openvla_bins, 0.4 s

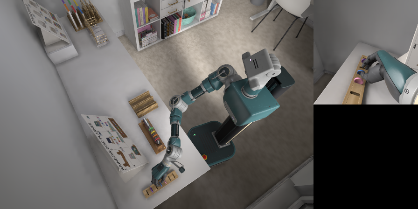R 19 462 1092, 2 81 59, -87 31 -39, 13, tips 15 33 124, 23 61 126, 6 61 126, -10 40 66, -22 39 59. Base. Camera 1990, -1 -46 -89

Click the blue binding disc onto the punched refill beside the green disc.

128 131 133 128 128 128 0 128 132 128 128 123 128 128 122 128 128 128 128 128 128 128 128 128 128
